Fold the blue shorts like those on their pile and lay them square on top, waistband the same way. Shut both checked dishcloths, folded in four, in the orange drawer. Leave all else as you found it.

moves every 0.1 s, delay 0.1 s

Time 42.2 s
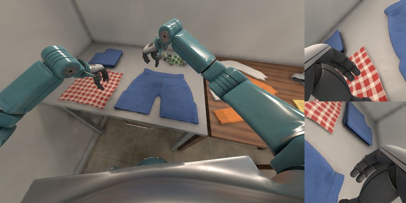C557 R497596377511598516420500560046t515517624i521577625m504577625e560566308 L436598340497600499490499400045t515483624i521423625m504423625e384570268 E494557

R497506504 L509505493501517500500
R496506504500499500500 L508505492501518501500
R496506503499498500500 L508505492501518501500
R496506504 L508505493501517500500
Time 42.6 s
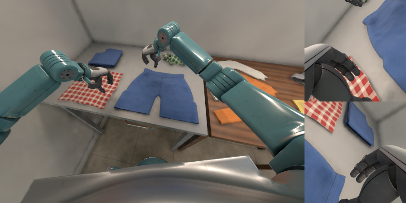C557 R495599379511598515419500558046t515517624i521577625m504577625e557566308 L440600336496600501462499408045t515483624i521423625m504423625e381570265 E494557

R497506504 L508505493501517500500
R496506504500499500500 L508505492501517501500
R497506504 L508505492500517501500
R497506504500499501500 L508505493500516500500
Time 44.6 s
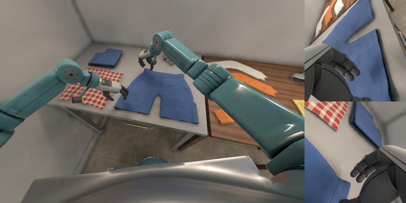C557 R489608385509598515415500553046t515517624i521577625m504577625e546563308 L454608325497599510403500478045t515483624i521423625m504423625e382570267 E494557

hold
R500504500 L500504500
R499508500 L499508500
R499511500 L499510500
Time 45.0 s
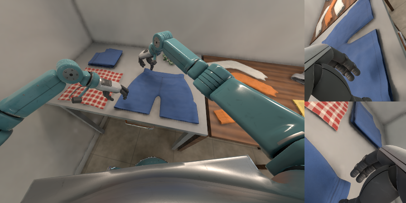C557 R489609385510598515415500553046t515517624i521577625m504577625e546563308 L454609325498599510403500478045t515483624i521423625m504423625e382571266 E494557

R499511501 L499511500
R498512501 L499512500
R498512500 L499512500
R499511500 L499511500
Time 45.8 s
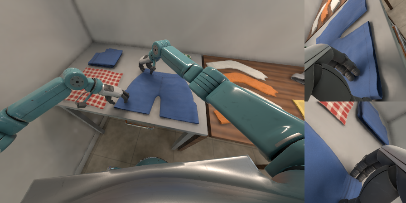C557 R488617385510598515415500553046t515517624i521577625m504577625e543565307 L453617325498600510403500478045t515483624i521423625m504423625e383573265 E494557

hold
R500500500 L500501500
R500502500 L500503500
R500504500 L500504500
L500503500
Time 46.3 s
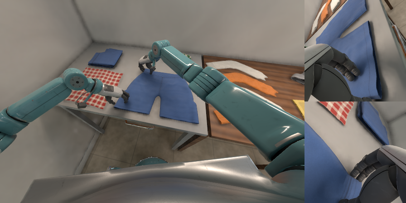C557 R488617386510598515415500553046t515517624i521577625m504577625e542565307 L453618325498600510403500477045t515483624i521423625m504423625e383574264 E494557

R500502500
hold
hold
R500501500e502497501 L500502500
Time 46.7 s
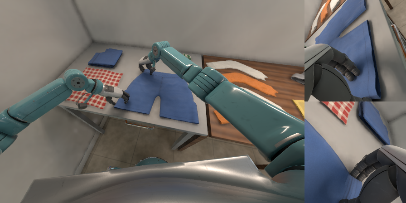C557 R488618386510598515415500553046t515517624i521577625m504577625e542565307 L453618325498600510403500477045t515483624i521423625m504423625e383574264 E494557

R500502500e502496501 L500503500
R501502500
hold
hold
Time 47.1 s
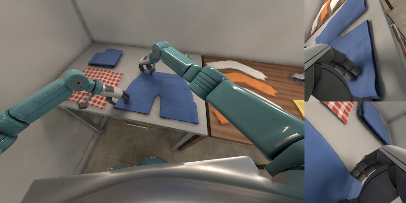C557 R488619386510598515415500553046t515517624i521577625m504577625e543564307 L453618325498599510403500477045t515483624i521423625m504423625e383574264 E494557

hold
Rt500505500i500496500m500495500 L500502500t500495500i500504500m500505500
R501501500 L501502501
Ri500496500m500495500 Li500505500m500505500
R501502500t500504500i500496500m500495500 L500502500t500496500i500504500m500505500
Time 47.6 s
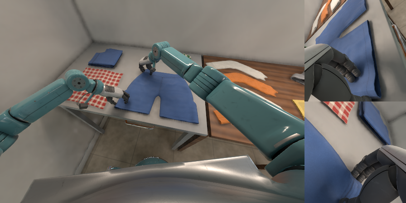C557 R488619385510598515415500553039t515519624i521573625m504573625e543564307 L454618325498599510403500477037t515479624i521426625m504428625e383574265 E494557

R501502499t500504500i500496500m500495500 L500502500i500504500m500505500
R502501499t500504500i500496500m500495500 Lt500497500i500505500m500505500
Rt500505500i500496500m500495500 L501502501t500497500m500505500
R502502500t500505500i500496500m500495500 Lt500497500i500505500m500505500
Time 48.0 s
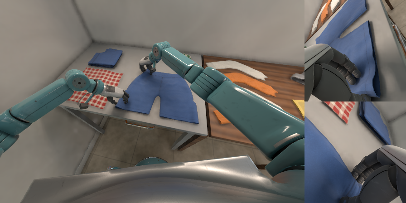C557 R489619385510598515415500553031t515522624i521569625m504567625e544565307 L454618326498599510403501477030t516476624i521429625m504433625e384574265 E494557

Rt500505500i500496500m500495500 L500503500t500496500i500505500m500505500
R501502500t500505500i500496500m500494500 L500503500i500505500m500505500
R501502500t500506500i500496500m500494500 L501503500t500496500i500506500m500505500
R501502500t500506500i500496500m500494500 Lt499496500i500507500m500505500
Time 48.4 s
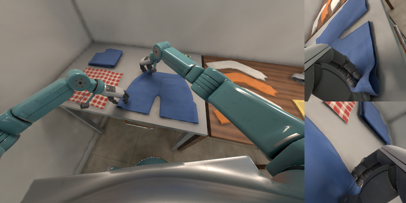C557 R489619385510598515415500553023t515525625i521565625m504561626e545565307 L455618326498599510403501477022t516473624i521432626m504439625e384574266 E494557

R502502500t500507499i500496500m500494499 L500503500t499496500i500507500m500505500
Rt500507499i500495500m500494499 L500503500t500496500i500508499m500505500
Rt500507499i500495500m500494499 L500503500t500496500i500509499m500505500
R501502500i500495500m500495500 L500503500t500495500i500508499m500506500
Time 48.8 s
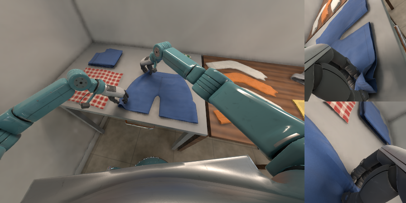C557 R490619385510598515415500553012t515530624i521560625m504555625e546566307 L455618326498599510403501477012t515469624i521438626m504445626e384574266 E494557

R502502500t500505500i500495500m500495500 L500503500t500495500i500502499m500506500
R502502500t500505500i500495500m500495500 L500503500t500495500m500506500
R502502500t500505500i500494500m500495500 L500503500t500494500m500506500
R502502500t500507500i500494500m500495500 L501503500t501494500m500504499
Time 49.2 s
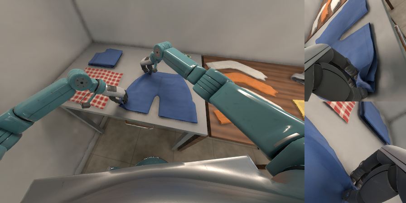C557 R490619384509598515415500553006t515533625i521556626m504551626e547566307 L456618326498599510403500477005t514465625i521440625m504449627e385575266 E494557

Rt500504499i500493499 Lt501493499m500502498
Rt500505498m500497498 Lt501490497i500504499m500505497
Rt501520493i499486494m501491495 Lt503476491i500513496m501510495
Rt504534486i498478490m501487493 Lt505464482i499522491m502515492
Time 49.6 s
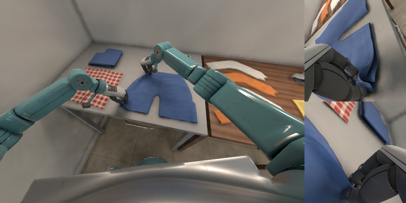C557 R491619384509598515415500553003t515533625i521552626m504550627e547567307 L456618326498599510403500477002t514463625i521441625m504450626e385575266 E494557

Rt505543478i497473485m502484490 Lt506461479i499523489m502516491
R501501500m501483490 L499502500
R502498500 L500499500t506461479
R502495501 L501495500
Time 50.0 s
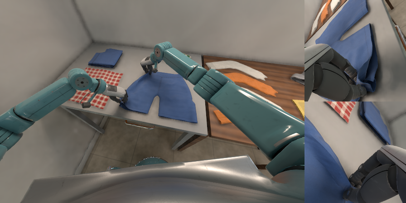C557 R491618384510598515415500553001t514534625i521550625m503550627e548567307 L456618326498599510403500477000t514461625i519445624m503450627e385574266 E494557

R502492501 L501491499
R501489500 L501488499
R502489500 L501488499
R502490500 L502489500
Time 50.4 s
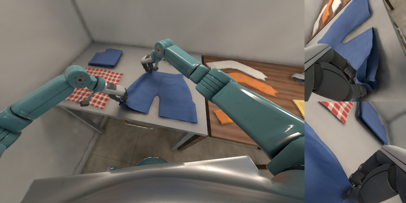C557 R492614384510598515415500553001t514534625i521550626m503550627e550566308 L457614326498599510403500477000t514461625i519445624m503450627e385573267 E494557

R501491500 L502490500
R501493500 L501492500
L500496500
hold
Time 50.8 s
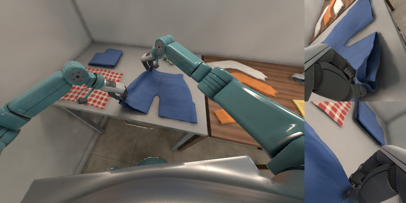C557 R492612384510598515415500553001t514534625i521550626m503550627e551565308 L457610326498599510403500477000t514461625i519445624m503450627e385572268 E494557

R500500500
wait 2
R502497500500499501500 L505491498500502500500
R505493499500498501500 L510482497
R507490499501498501500 L512478497500502500500
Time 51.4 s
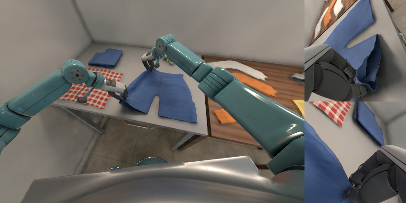C557 R493610384509598515415499552001t514534625i521550626m503550627e553565308 L459607325498599510402500479000t514461625i519445624m503450627e385571270 E494557

R507489499501498501500 L512478497500503500500
R508489499501498501500 L512479497500503500500
R508489498501497501500 L513480497500502501500
R510490498500497501500 L515481497500503501500
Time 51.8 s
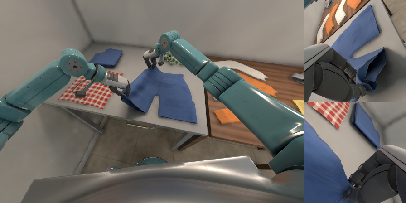C557 R496605383507598517413497549001t514534625i521550626m503550627e557565308 L464598324498599510402499483000t515461625i519445624m503450627e388568274 E494557

R510491498500498502500 L517482497
R510491498501498502500 L518483496500502500500
R511492497501498502500 L519484495500503500500
R512492498501498502500 L520485495499503500500
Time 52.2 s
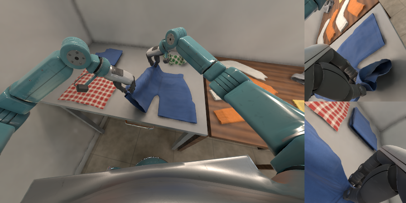C557 R500601382503598518412494547001t514535625i521550626m503550627e563566308 L472590322497599510401499486000t515461625i519445624m503450627e393566280 E494557

R512493498501498502500 L521486496499503501500
R512494498501498502500 L522487496
R513494498501498502500 L523488495500502500500
R513495497501497503500 L524490494500503500500
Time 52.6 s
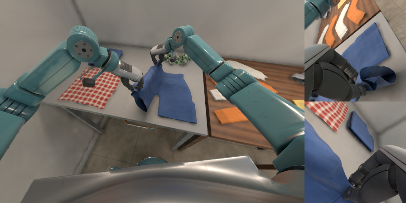C557 R505599381500598520411491544001t514535625i521550626m503551627e569567307 L481585320497599510401498490000t515461625i519445624m503450627e400564286 E494557

R514496497501498503500 L524491495500503501500
R514497497501498503500 L525493495500502501500
R514497497501498503500 L526494494500502501500
R514498497501498503500 L526495494500503501500
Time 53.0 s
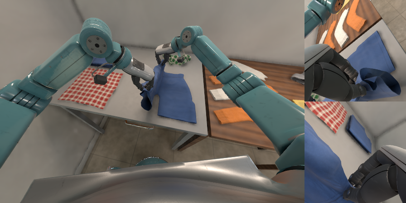C557 R510597380495598521410487541001t514535625i521550626m503551627e573568305 L490582318496599510400496493000t515461625i519445624m503450627e406562290 E494557

R515499498501498502500 L526496494500503501500
R515499498502497503500 L526498494500502501500
R515500497502498503500e515502494 L526499494500502501500
R514502497501498503500e515502494 L527501494500503501500
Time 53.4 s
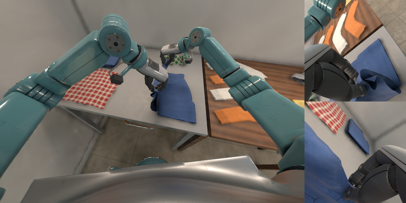C557 R517597379490597523409482538001t514535625i521550626m503551627e581570302 L503581315494599510400494497000t515461625i519445624m503450627e418560296 E494557

R514502497501498503500t506541479e512503494 L526502494500503501500
R514503497501498503500 L526504494500503501500
R514503497501498504500 L526504494
R515505498501497504500 L526507494500502501500
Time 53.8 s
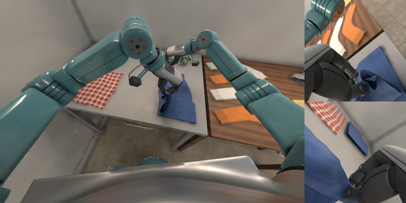C557 R523598378485596524409477535001t515535625i521550626m503551627e586572299 L514582313493599510400493501000t515461625i519445624m503450627e429559298 E494557

R514506498502497503500 L525508494500503501500
R513506498502498503500 L524509495500503501500
R513506497501498504500 L523510495501502502500e521497501
R512507498501498504500 L523511494501502502500e518492502
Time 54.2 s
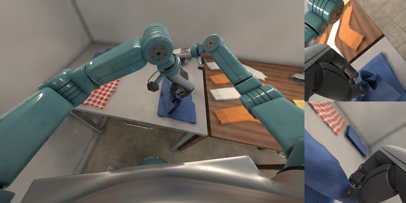C557 R528600377479594526409471531001t515535625i521550626m503551627e589574296 L524586311491599511401490505000t515461625i519445624m503450627e438559299 E494557

R511508498501498504500 L521511494500503501500e515490503
R507505499 L513508497e509493502
Le503497500
hold
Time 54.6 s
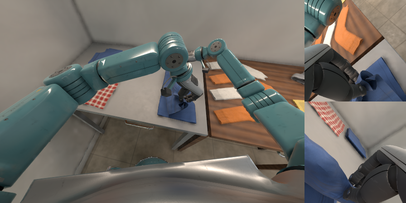C557 R531602376475593526410468529001t515535625i521550626m503551627e591576294 L530589310490599511401489507000t515461625i519445624m503450627e442556299 E494557

L499500499500500500500
hold
hold
L500499500
L498497500
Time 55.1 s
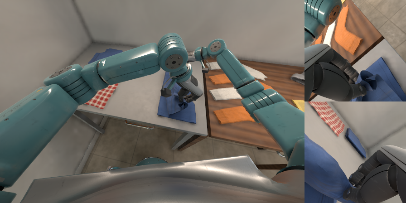C557 R531602376475593526410468529001t515535625i521550626m503551627e591576294 L530590310490599511401489507000t515461625i519445624m503450627e442556299 E494557

R498499500 L495494501e495494502
R497498501 L491492501e490488504
R496498501 L489490502e488486504
R497497501 L487490502e487490502
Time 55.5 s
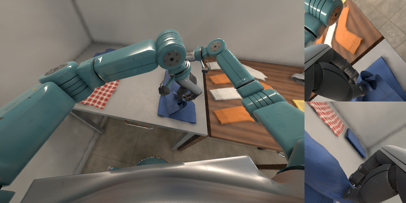C557 R531601376475593526410468529001t515535625i521550626m503551627e590576294 L527587310490599511401489507000t515461625i519445624m503450627e439552300 E494557

R496497501 L486490502
R496497501 L485492502
R496499501 L484495503
R496499501 L484498503
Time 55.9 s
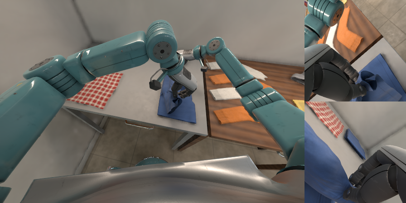C557 R529600377475593526410468529001t515535625i521550626m503551627e589575295 L521583311490599511401489507000t515461625i519445624m503450627e433550301 E494557

R496499500 L485501502
R496499500 L486503502
R496500501 L486504502
R497500501 L488505502
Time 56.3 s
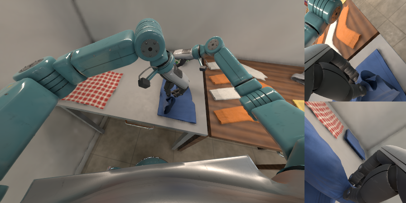C557 R527600377475593526410468529001t515535625i521551626m503551627e589575295 L516584312490599511401489507000t515461625i519445624m503450627e429551300 E494557

R497500501 L490505502
L493504501
R499500500
L499500500
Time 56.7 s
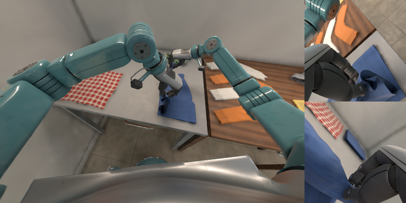C557 R526600377475593526410468529001t515535625i521550626m503551627e588575296 L511585313490599511401489507000t515461625i519445624m503450627e424553299 E494557

hold
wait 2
R502501500 L503504499
R503502500501499501500 L505508498500501501500
R504504499501499502500 L507510498
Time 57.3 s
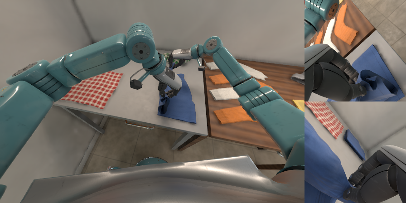C557 R527600377475593526410468529001t515535625i521550626m503551627e588575296 L512587313490599511401489507000t515461625i519445624m503450627e425553299 E494557

R505505499501499503500 L508511497
R506504499 L510512497500501500500
R506504499501499502500 L511513497500502501500
R506505499501499503500 L513513496
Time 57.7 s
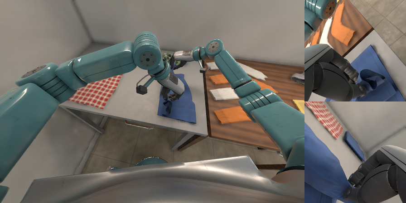C557 R529602376472592527411464527001t515535625i521550626m503551627e589577294 L515591312489599511401488509000t515461625i519445624m503450627e429556299 E494557

R506506499501499504500 L514512496500501501500
R507506499501499503500 L516511495500501501500
R507507498501498503500 L517512496500501501500
R507507498501498503500 L519512495500502501500
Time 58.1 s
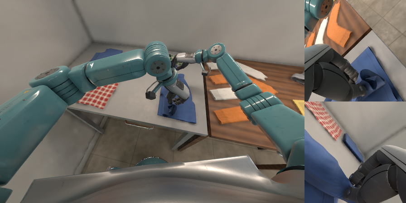C557 R531604376467590528412460525001t515535625i521551626m503551627e590579292 L521597310487598511402486511000t515461625i519445624m503450627e436558299 E494557

R506506499501499503500 L519512495e517495501
R506507499500499503500 L518511496501501501500e516487503
R506508499501499503500 L517511496501501502500e517488502
R505508499501498503500 L517512496500502501500e518496500
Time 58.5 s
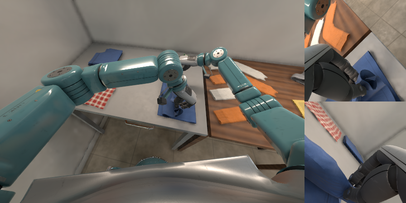C557 R534607375462588528413456523001t515535625i521551626m503551627e590581291 L529602308485598513402484512000t515461625i519445624m503450627e443555300 E494557

R505507499501498503500 L517513496500502501500
R505507499500499503500 L515513496500502501500
R505508499501499503500 L514513496500502501500
R504508500501499503500 L513513497500501501500
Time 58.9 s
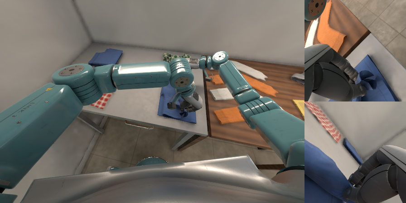C557 R536610375458586528415452521001t515535625i521551626m503551627e589582290 L536607307484598513403482515000t515461625i519445624m503450627e450556298 E494557

R504506500501499503500 L513512497500501501500
R504506500500499502500 L512511496500501501500
R504506500500499502500 L510510496500502501500
R503505500 L509509497
